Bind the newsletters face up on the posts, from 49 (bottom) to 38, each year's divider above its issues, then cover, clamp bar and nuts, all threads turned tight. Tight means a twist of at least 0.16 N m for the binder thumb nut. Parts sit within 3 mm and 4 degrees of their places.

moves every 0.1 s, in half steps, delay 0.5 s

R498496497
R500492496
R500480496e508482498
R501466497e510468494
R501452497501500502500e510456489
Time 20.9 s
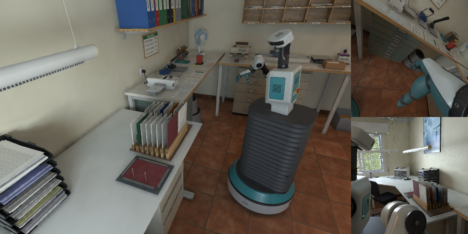C530 R642659668500600500425500567096t515488623i521606624m504606625r487607622l472604602e715662674

R500444496e502456492
R500440496e496454493
R498446497e499456491
R499452498e506456490
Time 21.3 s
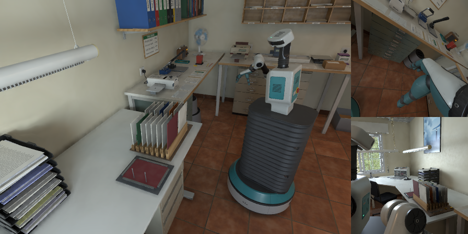C530 R642657668500600500425500567096t515488623i521606624m504606625r487607622l472604602e715662674

R499458498e509460488
R501456497e508458490
R498456497e507460491
R498454497e505458492
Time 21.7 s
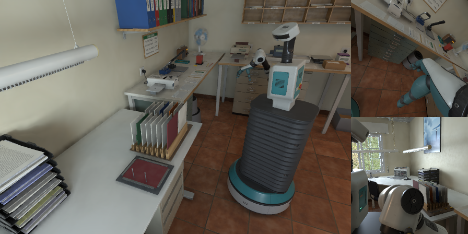C530 R642647668499600500425500567096t515488623i521606624m504606625r487607622l472604602e714653672

R498456497e507458491
R500456496e507458491
R499458498e509458492
R499456498e508458493
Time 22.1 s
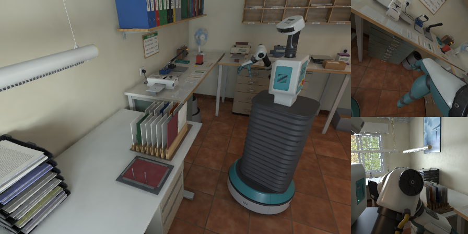C530 R642638668499600500425500567096t515488623i521606624m504606625r487607622l472604602e714646670

R499456498e508458493
R498458497e508460493
R498466497e513462490
R498478497e516470488
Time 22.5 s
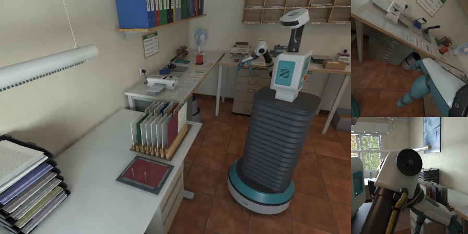C530 R642630668499600500425500567096t515488623i521606624m504606625r487607622l472604602e713638669

hold
R501498497499500498500
hold
hold
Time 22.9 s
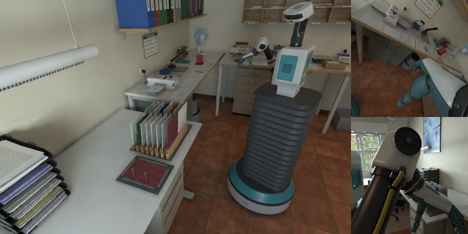C530 R642622668499600500425500567096t515488623i521606624m504606625r487607622l472604602e713630667

hold
R498496497
hold
R497498495
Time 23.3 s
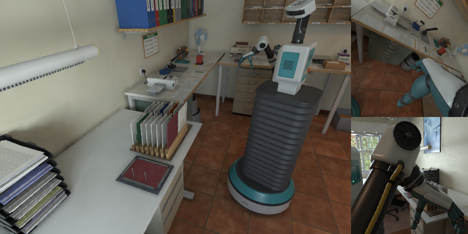C530 R642621668500600499425500567096t515488623i521606624m504606625r487607622l472604602e715627665

R498498492498498501500
R497500488497494502500
R495500484494492501500
R495502480492492502500
R493502476488490503500
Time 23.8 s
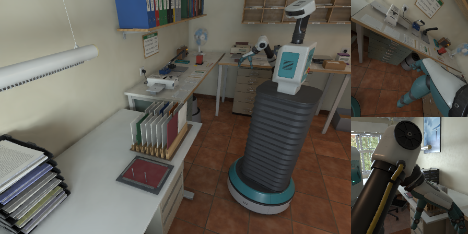C530 R642621668500600499425500567096t515488623i521606624m504606625r487607622l472604602e715627666

R494504474486490504500
R493504469484488505500
R496502465482488506500
R495500461479486508500
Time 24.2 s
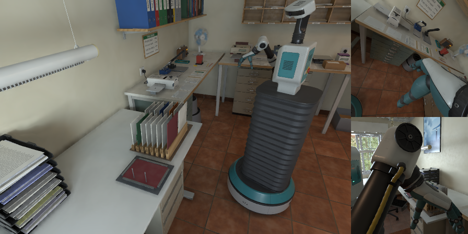C530 R641622667499600497423501564096t515488623i521606624m504606625r487607622l472604602e715627665

R494500459476486507500
R494498455475484508500
R496494454471484510500
R498490450467486510500
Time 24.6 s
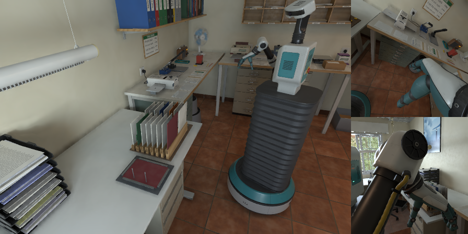C530 R640623662497599488419505558096t515488623i521606624m504606625r487607622l472604602e717628665

R500484449464486510500
R500478449460486512500
R500472449459488513500
R504466451454490513500
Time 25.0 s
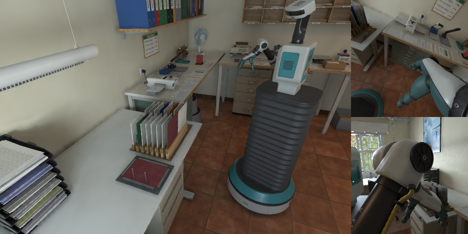C530 R639623653494596473413509549096t515488623i521606624m504606625r487607622l472604602e719629663

R504458456452492512500
R505452462447494513500
R504444467444496512500
R504438479440498512500
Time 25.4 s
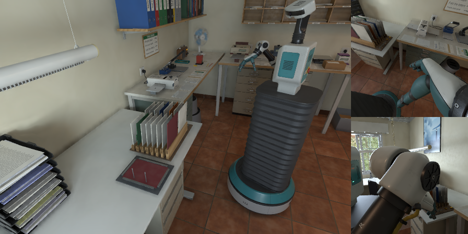C530 R639621643492586450408512537096t515488623i521606624m504606625r487607622l472604602e723629662

R504432491439500511500
R502428503436504510500
R501424518432506510500
R501424534428510508500
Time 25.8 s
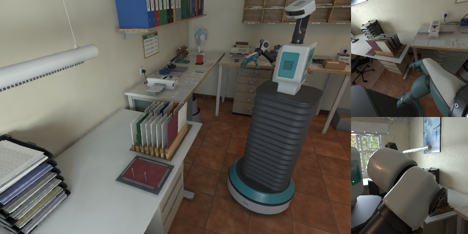C530 R640613634488565425405514528096t515488623i521606624m504606625r487607622l472604602e728629660

R500428551427512506500
R497432569426516504500
R496442588425518503500
R495452603421520500500
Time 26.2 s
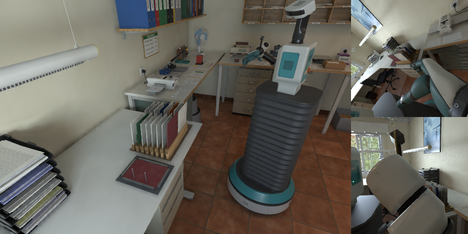C530 R641598631484529406404517521096t515488623i521606624m504606625r487607622l472604602e733629659

R495466621419522497500
R493478639416526496500
R493490657413532494500
R494500678407538492500
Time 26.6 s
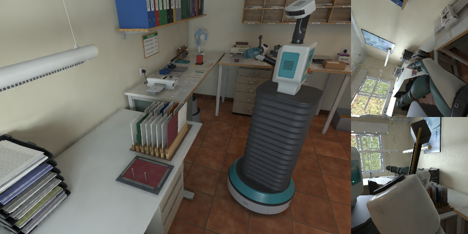C530 R641583641476481405404522519096t515488623i521606624m504606625r487607622l472604602e739628656

R496506681407538492500
R498510673411536495500
R501514660415534497500
R505522650416534499500
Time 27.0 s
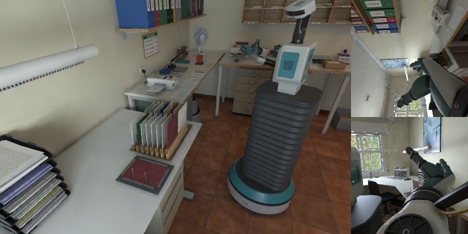C530 R641574665463437432408533519096t515488623i521606624m504606625r487607622l472604602e744627654

R511530637417532500500
R518540629416530503500
R521552615417528505500
R523562598417528505500
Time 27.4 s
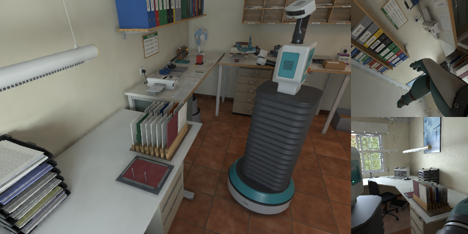C530 R640574702450414490414548515096t515488623i521606624m504606625r487607622l472604602e746626654

R524568584418526507500
R524574567418526507500
R523580551420524506500
R522580533424522505500
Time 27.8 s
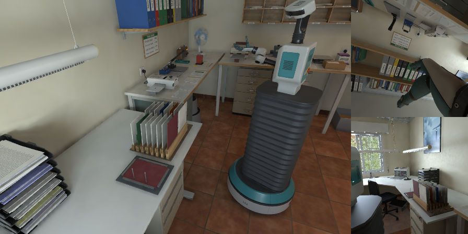C530 R643581733454425547416554504096t515488623i521606624m504606625r487607622l472604602e742626656

R521580520426522504500
R521576508428520503500
R520574498430518499500
R520566491435514496500
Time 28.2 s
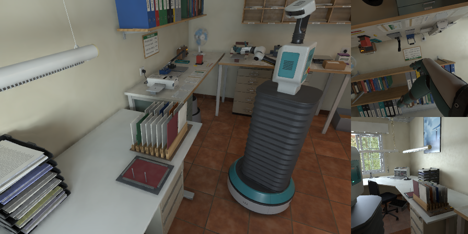C530 R649596752469462587413548490096t515488623i521606624m504606625r487607622l472604602e738627659

R519558484439508492500
R519546482445500489500
R516534479451492487500
R515520477459486489500
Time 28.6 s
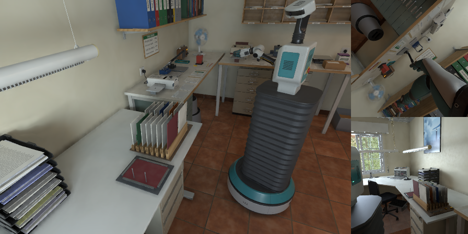C530 R654615758483509598409538481096t515488623i521606624m504606625r487607622l472604602e734626661

R512510477463480492500
R511500475469478495500
R509492472473476497500
R508486470476474498500
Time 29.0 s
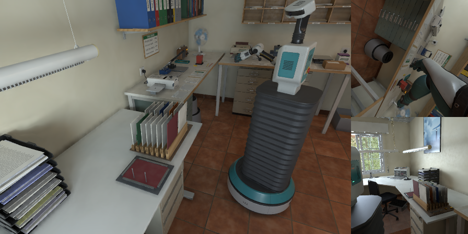C530 R658629755491549587410532472096t515488623i521606624m504606625r487607622l472604602e731623665

R508482470478474502500
R505480469479474503500
R506478471481476504500
R506474471484476505500
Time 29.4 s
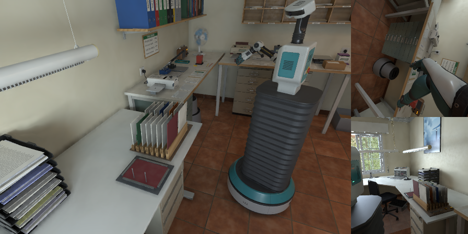C530 R660633751485570570416528454096t515488623i521606624m504606625r487607622l472604602e729618669

R506474471487476505500
R505474474488478507500
R505474476491480508500
R506474478492482507500
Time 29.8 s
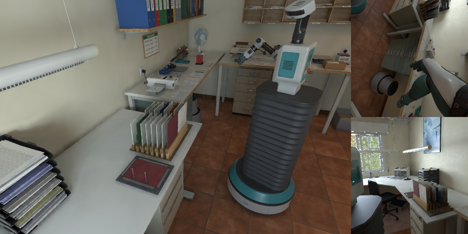C530 R661631744473579555425519436096t515488623i521606624m504606625r487607622l472604602e729613672

R505476481494484506500
R503478482494486506500
R503482485494490506500
R502486487496492505500
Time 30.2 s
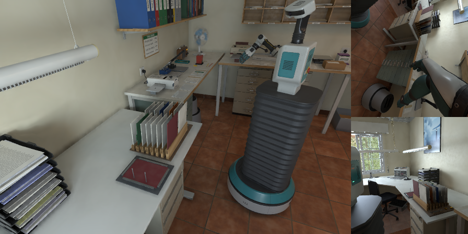C530 R662627739462583542436510423096t515488623i521606624m504606625r487607622l472604602e728609674

R502488492498494504500
R502490492
R501494495500498500500
hold
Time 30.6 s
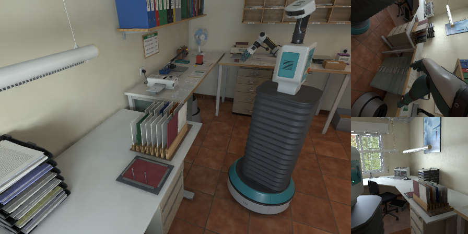C530 R663623735454582533445503416096t515488623i521606624m504606625r487607622l472604602e728607675

hold
hold
hold
R500494496
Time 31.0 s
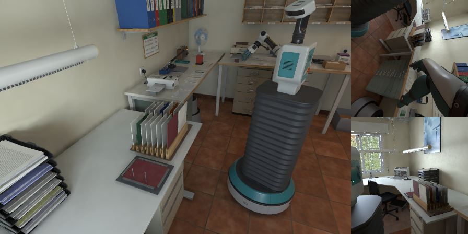C530 R663621734450582529449500414096t515488623i521606624m504606625r487607622l472604602e729606675

R500492493
hold
hold
hold
R501502497t500505501i500495501m500494500r500494500l500496502
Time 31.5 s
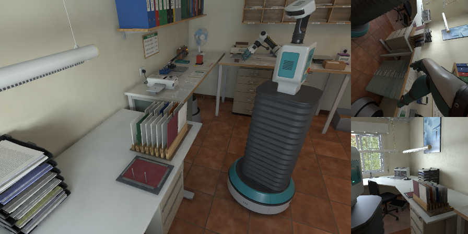C530 R663621734451582529449500414096t515488623i521606624m504606625r487607622l472604602e728606675

R501508497t500512501i500488501m500488500r500488500l500491505
R501514497t500513501i500486501m500488500r500488500
R501518497t500513500i500488500m500488500r500488500l500494503
R499518498t500512500i500489500m500488500r500488500l501491503
R499514498t500512500i500489500m500488500r500488500l501490502
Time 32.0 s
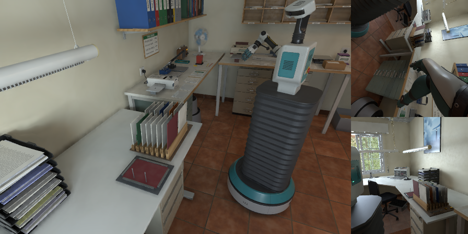C530 R663621733451582529449500414096t515488623i521606624m504606625r487607622l472604602e729605675

Rt500513500i500489500m500488500r500488500l500489501
Rt500511500i500488500m500488500r500488500l500487500
Rt500509500i500488500m500488500r500488500l500488500
Rt500509500i500487500m500488500r500488500l500487500
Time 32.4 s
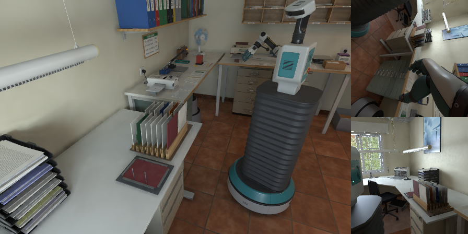C530 R663624733451582529449500414075t515502624i521591626m504593625r488593622l472596607e729606674

Rt500509500i500489500m500488500r500488500l500488500
Rt500510500i500494500m500495500r500495500l500495500 B500500501
Rt500504500i500496500m500495500r500496500l500495500 B501500504
Rt500504500 B503499510
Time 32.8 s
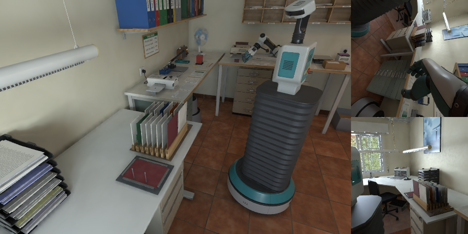C530 R663626734451582529449500414045t515517624i521576626m504577625r488577622l472581609e729607674

Rt500502499i500497499m500498499 B505498517
R499498498t500502500i500500499m500499500 B507498524
Rt500502500i500501500 B509498530
B510497536
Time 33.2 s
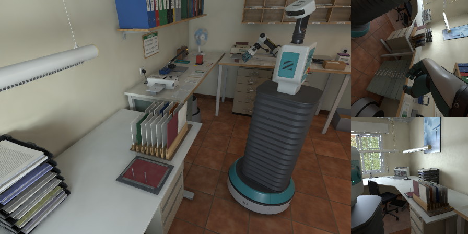C530 R663626733451582529449500414020t515528625i521563626m504563626r488563622l472566609e729607674

B512496542
B513496547
B515496552
B517495558
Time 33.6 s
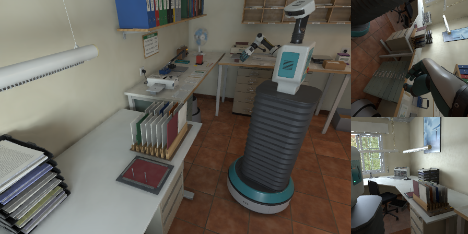C530 R655626734449582527453500412014t515532624i521560625m504561625r488562622l472564609e723607678

B518495563
B519495567
B520495571
R500496496 B522494575
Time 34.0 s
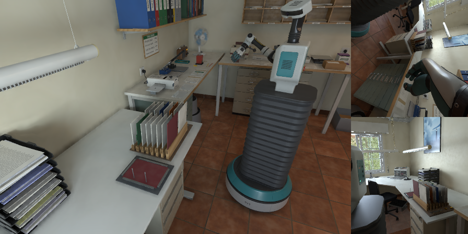C530 R632626734446582521464500407013t515533624i521561626m504561626r488562622l472564609e707607687

B523494579
B523494580
B524494583
B525494586
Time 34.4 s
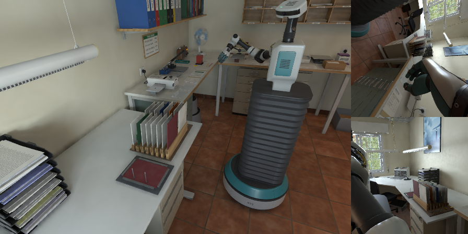C530 R598626729444582511481500402013t515533624i521561626m504561626r488562622l472564609e680607696

B525494587
B525494588
B525493588
B526493589
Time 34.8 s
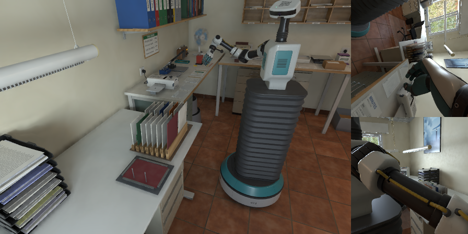C530 R557626715443582498504500400013t515533624i521561626m504561626r488562622l472564609e645607701

B526494588
B525494587
B525494587
B524494583
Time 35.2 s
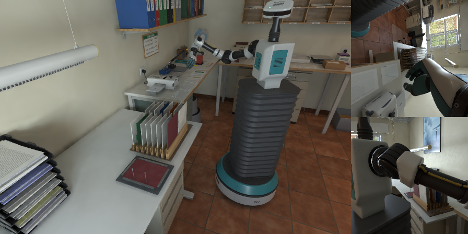C530 R517626688445582483529500404013t515533624i521561626m504561626r488562622l472564609e605607697

B523494580
B522494579
B521495575
B521495572
